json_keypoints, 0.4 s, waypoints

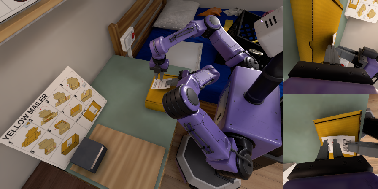R 476 -85 113, 0 -1 -100, -99 -14 0, 19. L 405 -71 105, 86 13 -49, 49 7 87, 0. Base. Camera 249 468 751, 33 -50 -80, -89 -44 -10
{"right": {"points": [475.7, -84.3, 233.5, 495.1, -82.2, 113.5, 456.9, -87.7, 113.5]}, "left": {"points": [302.2, -86.2, 164.5, 410.4, -70.2, 113.9, 400.4, -71.6, 96.3]}, "base": [0.0, 0.0, 0.000]}

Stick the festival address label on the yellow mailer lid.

{"right": {"points": [472.1, -61.1, 195.6, 491.7, -58.5, 75.7, 453.4, -64.0, 75.6]}, "left": {"points": [298.5, -86.9, 151.6, 406.5, -71.0, 100.7, 396.7, -72.3, 83.3]}}
